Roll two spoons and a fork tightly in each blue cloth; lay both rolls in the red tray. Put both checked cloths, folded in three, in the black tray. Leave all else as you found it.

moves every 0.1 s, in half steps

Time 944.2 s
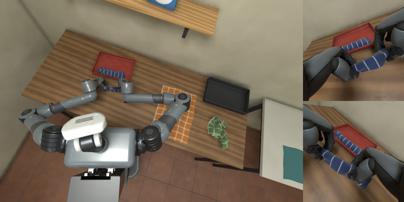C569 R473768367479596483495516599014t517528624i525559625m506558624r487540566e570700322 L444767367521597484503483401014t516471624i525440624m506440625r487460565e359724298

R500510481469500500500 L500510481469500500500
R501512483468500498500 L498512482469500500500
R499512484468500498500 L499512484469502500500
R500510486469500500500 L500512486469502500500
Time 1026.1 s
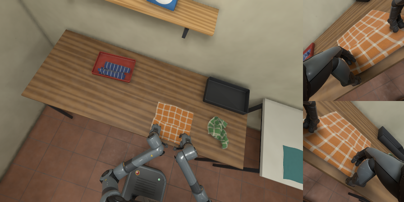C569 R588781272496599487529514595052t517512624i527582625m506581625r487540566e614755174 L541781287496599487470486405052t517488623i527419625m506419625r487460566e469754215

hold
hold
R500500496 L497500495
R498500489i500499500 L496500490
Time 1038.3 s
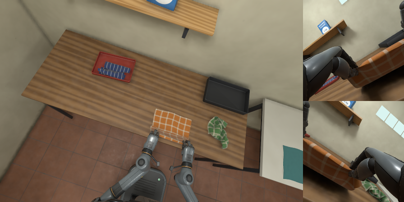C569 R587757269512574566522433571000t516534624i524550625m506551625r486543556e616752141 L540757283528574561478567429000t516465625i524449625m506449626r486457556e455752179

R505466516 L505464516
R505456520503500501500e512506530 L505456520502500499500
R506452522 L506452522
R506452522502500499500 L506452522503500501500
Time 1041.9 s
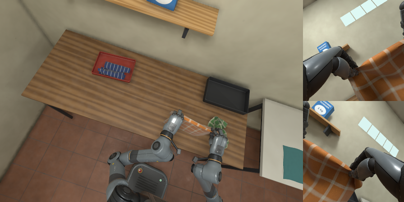C569 R608695281523564573526424559000t516534624i524550625m506551625r486543556e626748178 L564695302540564566474576441000t516465625i524449625m506449625r486457556e480748242

B512499433
R502500499 L502500499 B513499427
R503500498500502500500 B514499423
L503500498 B514499420
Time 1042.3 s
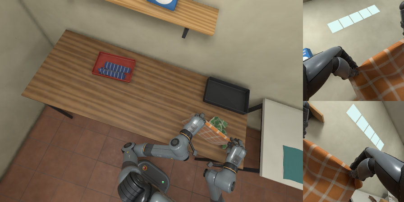C569 R633695268538564567538424552000t516534624i524550625m506551625r486543556e630748163 L594695298552564556462576448000t516465625i524449625m506449625r486457556e501748256

B514499419
B514499418
R499498498 L499498498 B515499418
B515499420
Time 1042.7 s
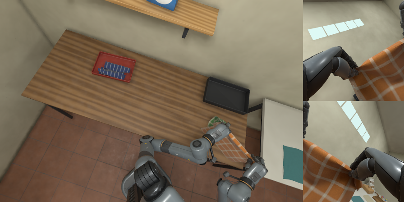C569 R659695247553564555550424541000t516534624i524550625m506551625r486543556e630748146 L627695285564564542451576458000t516465625i524449625m506449625r486457556e527748267

B514499424
R500500500 B512499429
B511499435
B511499442
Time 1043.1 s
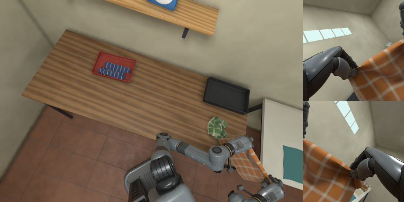C569 R679695219565564541558424528000t516534624i524550625m506551625r486543556e627748131 L657695264572564525442576472000t516465625i524449625m506449625r486457556e552748271

B510499450
R499500503 L499500503 B508499459
B505499469
B504499479
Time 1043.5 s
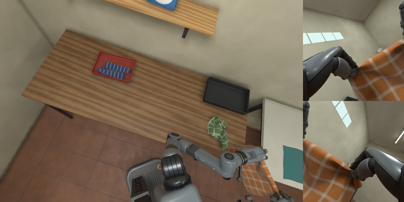C569 R686696204569564533561424521000t516534624i524550625m506551625r486543556e623748122 L670695251575564516439576479000t516465625i524449625m506449625r486457556e567748271

R496498500 L494498501 B502499488
R498498504 L495500503 B503499496
B512499500
R501500502 L501500502 B526499501
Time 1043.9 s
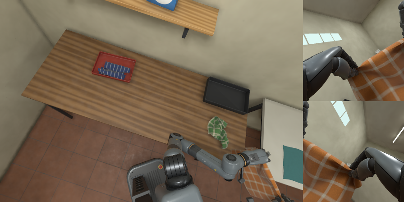C569 R687695201570564531562423519000t516534624i524550625m506551625r486543556e624748122 L673695248575564514439576481000t516465625i524449625m506449625r486457556e571748271

R508504502500498500500 B540500502
R515508502 B551500504
B558500504
B560500503
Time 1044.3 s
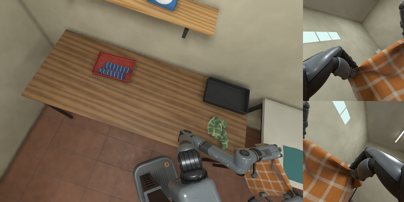C569 R708695207570564531561423519000t516534624i524550625m506551625r486543556e643748127 L694695254575564514438576481000t516465625i524449625m506449625r486457556e591748277

B559500503
B554500502
B545500502
B532500501
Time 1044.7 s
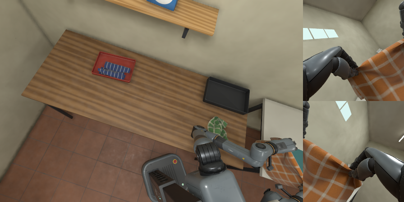C569 R731696215570564531562424519000t516534624i524550625m506551625r486543556e666748135 L717696262575565514438576481000t516465625i524449625m506449625r486457556e613748285

B519500501
B507500503
B502500509
B504500518
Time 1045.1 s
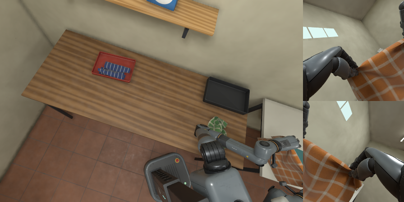C569 R735696218570564532561423520000t516534624i524550625m506551625r486543556e671748137 L720695265575564515438576480000t516465625i524449625m506449625r486457556e616748287

B508500529
R506504506 L506504506 B512501540
L504504507500500500500 B515501551
R500500504 B517501559
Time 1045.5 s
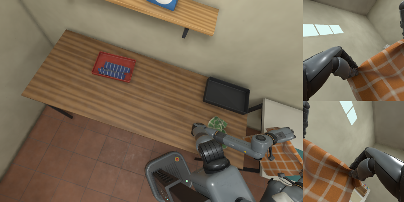C569 R736695232567564538559423525000t516534624i524550625m506551625r486543556e681748148 L716695277573564522441576474000t516465625i524449625m506449625r486457556e610748290

B519501567
R497498502 B521502573
L499500503 B522502579
B523502581
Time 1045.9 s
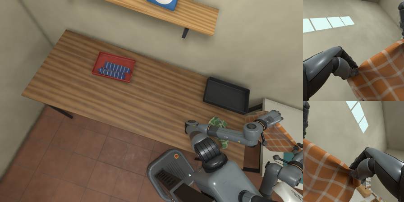C569 R732695266556564553552423538000t516534624i524550625m506551625r486543556e697748170 L703695306567564538448577462000t516465625i524449625m506449625r486457556e598748294

B523502582
B523502582
B523502581
B523502577
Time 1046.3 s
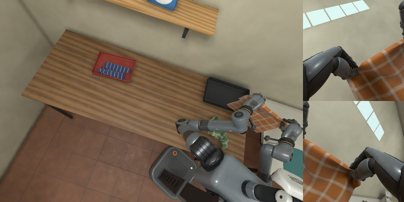C569 R719695301542564564541423549000t516534624i524550625m506551625r486543556e709748199 L682695332556564553459577451000t516465625i524449625m506449625r486457556e583748295

B521502572
R500500500 B519502565
B517502557
R500498496 L500498496 B515501550
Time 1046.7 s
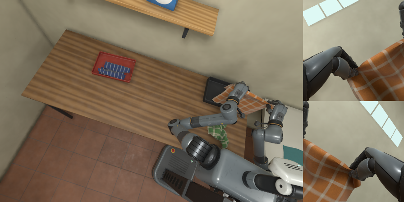C569 R703695327528564571530423557000t516534624i524550625m506551625r486543556e714748224 L660695350544564563470577443000t516465625i524449625m506449625r486457556e570748293

B512501539
L503498498 B508501529
R502498496 B505501519
R501498494 B502501509
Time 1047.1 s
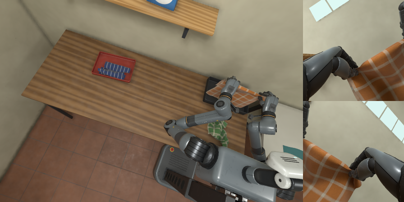C569 R695696337522564574525423559000t516534624i524550625m506551625r486543556e714748236 L649695357538564567475576441000t516465625i524449625m506449625r486457556e565748292

R501498494 L502498496
hold
hold
hold
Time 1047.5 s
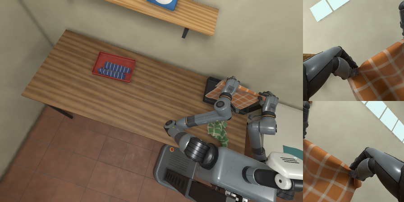C569 R694695337521564574525423559000t516534624i524550625m506551625r486543556e714748237 L649695356537564567475577441000t516465625i524449625m506449625r486457556e565748292

hold
hold
hold
B500500500
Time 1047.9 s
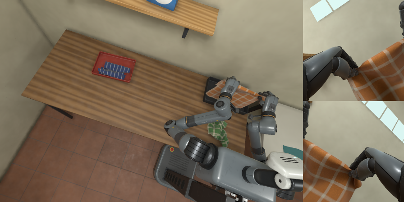C569 R694695337521564574524423559000t516534624i524550625m506551625r486543556e714748237 L649695357537564567476577441000t516465625i524449625m506449625r486457556e565748292

hold
hold
hold
hold
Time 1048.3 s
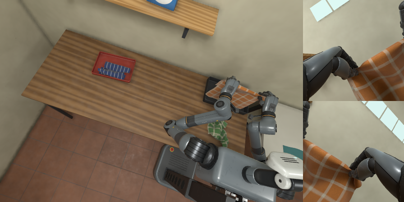C569 R694695337521564574524423559000t516534624i524550625m506551625r486543556e714748237 L649695357537564567476577441000t516465625i524449625m506449625r486457556e565748292

hold
hold
hold
hold
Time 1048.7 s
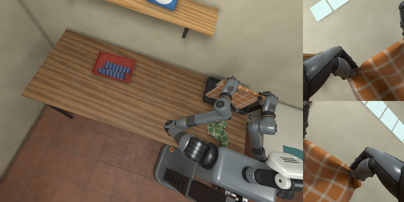C569 R694695337521564574524423559000t516534624i524550625m506551625r486543556e714748237 L649695357537564567476577441000t516465625i524449625m506449625r486457556e565748292

hold
hold
hold
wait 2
L502500499
